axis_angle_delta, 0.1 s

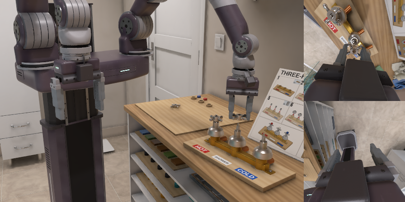R 358 -206 260, 0 0 -100, 0 -100 0, 94. L 474 289 161, -1 0 -100, 80 60 -1, 42. Base. Camera 1013 -526 491, -74 61 -29, 64 77 -1

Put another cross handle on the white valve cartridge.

left position: 0.0 0.0 -0.5; gripper: 3.3
base: 0.0 0.0 0.0
